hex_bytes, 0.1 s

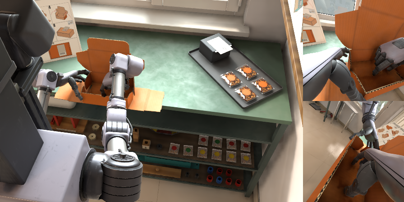R -196 1049 949, 0 100 7, -97 -1 23, 47, tips 14 3 124, 24 85 125, 5 44 72, -11 40 65, -27 38 58. L -318 1029 972, 68 71 -15, -18 -4 -98, 96, tips 13 22 118, 29 -131 109, 5 -134 115, -16 -103 122, -41 -109 99. Base. Camera 1866, -1 76 65, 100 2 0

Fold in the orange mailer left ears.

8008008008008008008BE80080080080080080080080080080080080080080080080181E804800800800000800800800800800800800800800800800800800800800800800800
